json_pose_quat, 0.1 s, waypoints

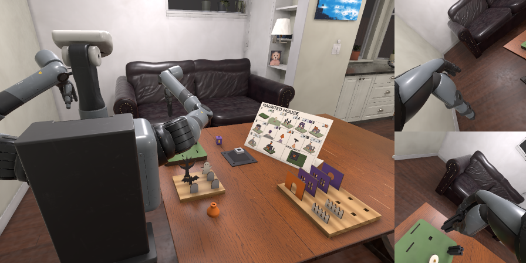R 767 -328 280, 5 -1 -100, 100 5 5, 19, tips 17 29 123, 25 65 124, 6 64 124, -14 43 57. L 583 167 371, 0 0 -100, -100 0 0, 96, tips 17 13 122, 29 -106 123, 6 -107 125, -18 -107 121. Base. Camera -521 -86 673, 86 -29 -42, -31 -95 1
{"right": {"position": [0.767, -0.328, 0.280], "rotation": [0.023, 0.689, 0.724, 0.013], "gripper": 0.019, "thumb": [0.017, 0.029, 0.123], "index": [0.025, 0.065, 0.124], "middle": [0.006, 0.064, 0.124], "ring": [-0.014, 0.043, 0.057]}, "left": {"position": [0.583, 0.167, 0.371], "rotation": [0.001, 0.707, -0.707, -0.001], "gripper": 0.096, "thumb": [0.017, 0.013, 0.122], "index": [0.029, -0.106, 0.123], "middle": [0.006, -0.107, 0.125], "ring": [-0.018, -0.107, 0.121]}, "base": [0.000, 0.000, 0.000]}

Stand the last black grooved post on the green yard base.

{"right": {"position": [0.765, -0.328, 0.277], "rotation": [0.021, 0.690, 0.724, 0.013], "gripper": 0.005, "thumb": [0.022, 0.064, 0.108], "index": [0.024, 0.048, 0.118], "middle": [0.006, 0.047, 0.117], "ring": [-0.013, 0.043, 0.057]}, "left": {"position": [0.583, 0.168, 0.371], "rotation": [0.001, 0.707, -0.707, 0.000]}}
